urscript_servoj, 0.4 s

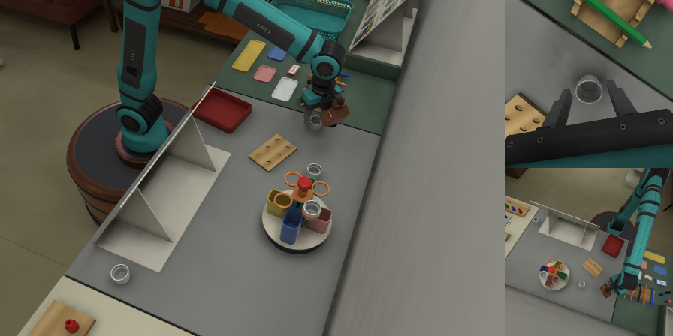R joints -17 9 105 0 66 49, 692 196 38, 0 0 -100, 52 85 0, 56. Base. Camera 1049 -690 932, -35 52 -78, 81 58 3
servoj([-0.3012, 0.1541, 1.8247, -0.0026, 1.1568, 0.8549])
rq_move(125)
set_base([0.000, 0.000, 0.0000])

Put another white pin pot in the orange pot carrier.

servoj([-0.2988, 0.1583, 1.8229, 0.0039, 1.1613, 0.8498])
rq_move(148)
set_base([0.000, 0.000, -0.0001])
